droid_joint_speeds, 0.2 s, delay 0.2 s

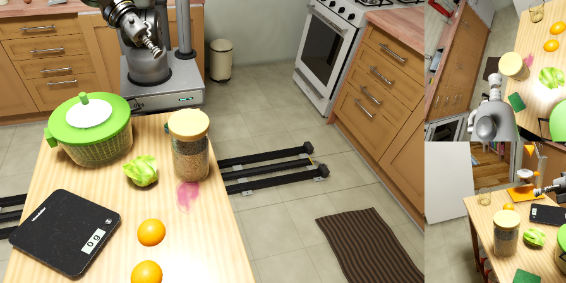R joints 14 -20 -3 137 68 49 108, 425 30 308, 65 54 -53, 39 -84 -38, 40. Torso joints 396. Camera 961 14 587, -68 17 -71, 23 97 1

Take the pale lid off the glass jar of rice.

[0.00, 0.22, 0.22, -0.26, -0.44, -0.08, 0.28, 0.00, 0.000]
